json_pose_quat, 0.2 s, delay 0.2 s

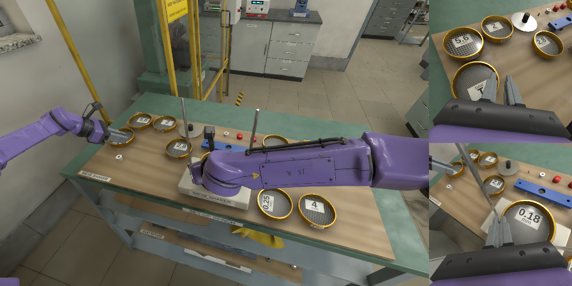R 486 117 986, 59 40 -71, 56 -83 0, 3. L 634 471 914, 50 -50 -71, -70 -71 0, 20. Base. Camera 132 14 1434, 71 12 -69, 17 -99 0
{"right": {"position": [0.486, 0.117, 0.986], "rotation": [0.112, -0.884, -0.270, -0.366], "gripper": 0.003}, "left": {"position": [0.634, 0.471, 0.914], "rotation": [0.147, 0.854, -0.351, 0.354], "gripper": 0.020}, "base": [0.000, 0.000, 0.000]}

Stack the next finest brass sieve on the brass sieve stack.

{"right": {"position": [0.487, 0.115, 0.975], "rotation": [0.111, -0.883, -0.271, -0.366], "gripper": 0.000}}
